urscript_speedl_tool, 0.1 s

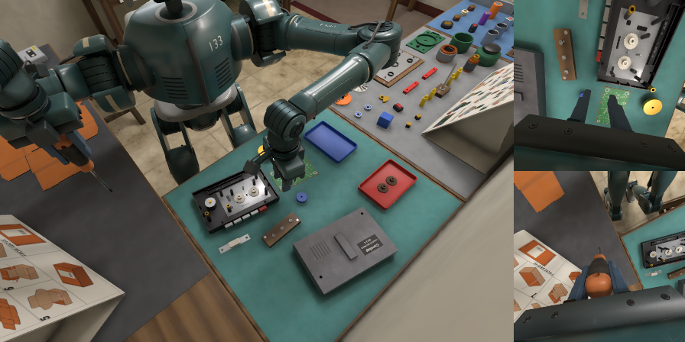R -381 426 343, -1 100 3, 91 0 41, 32. L 31 594 373, 0 100 0, -42 0 91, 32. Base. Camera 676, -4 83 56, 100 5 0

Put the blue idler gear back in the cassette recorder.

speedl(in_tool([0.000, 0.000, 0.000, 0.00, 0.00, 0.00]), a=5) # right
rq_move(254) # right
speedl(in_tool([-0.131, -0.068, 0.000, 0.00, 0.02, 0.65]), a=5) # left
rq_move(181) # left
set_base([0.000, 0.000, 0.00])
